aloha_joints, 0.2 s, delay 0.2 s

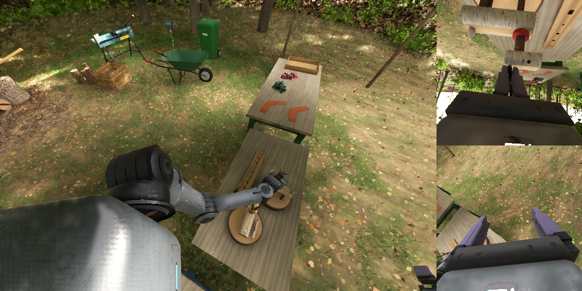R joints 39 7 -20 83 -27 -65 -132, 732 -100 1320, 75 16 -64, 10 -99 -13, 94. L joints 13 -2 8 70 25 -33 0, 617 399 1030, 63 40 -67, -54 84 0, 10. Torso joints 731. Base. Head 80 52. Camera 173 74 1857, 11 61 -79, 98 -18 0
[0.227, -0.030, 0.148, 1.215, 0.435, -0.579, -0.002, 0.11, 0.676, 0.117, -0.347, 1.451, -0.472, -1.132, -2.310, 1.00, 0.731, 0.000, 0.000, 0.000, 1.395, 0.909]

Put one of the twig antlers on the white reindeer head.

[0.204, -0.025, 0.144, 1.213, 0.405, -0.518, 0.010, 0.00, 0.676, 0.117, -0.347, 1.451, -0.472, -1.132, -2.310, 1.00, 0.731, 0.000, 0.000, 0.000, 1.394, 0.909]
